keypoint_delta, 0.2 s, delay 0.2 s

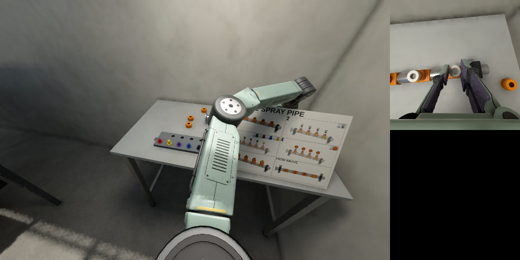R 454 415 612, 17 85 51, 95 0 -33, 24. Base. Camera 533, 0 65 76, 100 0 0

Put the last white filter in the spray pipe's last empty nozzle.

R500504500506501498495500502 B500500500
